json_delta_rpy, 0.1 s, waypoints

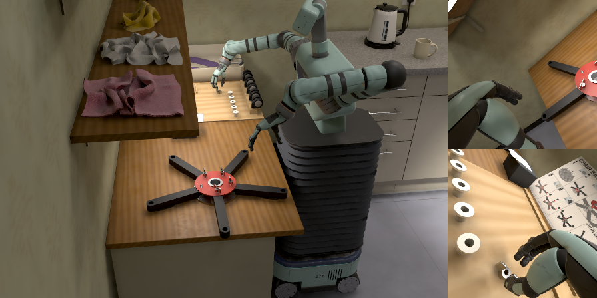R 399 -548 48, 0 0 -100, 82 57 0, 26, tips 13 20 104, 20 58 105, 5 59 105. L 360 469 312, 0 0 -100, -98 -18 0, 81, tips 13 10 103, 18 -89 104, 3 -90 105. Base. Camera 647 1753 1123, -10 -84 -54, -99 12 0

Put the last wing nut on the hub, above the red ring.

{"right": {"position": {"x": -0.5, "y": 1.6, "z": -17.9}, "grip": 0.32, "thumb": {"thumb_x": 0.1, "thumb_y": -0.3, "thumb_z": 0.0}, "index": {"index_x": 0.0, "index_y": -0.1, "index_z": 0.0}, "middle": {"middle_x": 0.2, "middle_y": 0.4, "middle_z": 0.2}}, "left": {"position": {"x": 0.1, "y": 0.2, "z": -0.2}, "rotation": {"roll": -0.5, "pitch": -0.3, "yaw": -0.4}, "thumb": {"thumb_x": 0.0, "thumb_y": -0.1, "thumb_z": 0.0}, "index": {"index_x": 0.0, "index_y": 0.1, "index_z": 0.0}, "middle": {"middle_x": 0.0, "middle_y": 0.1, "middle_z": 0.0}}, "base": {"forward": 0.0, "left": -0.7, "turn_left": 0.0}}
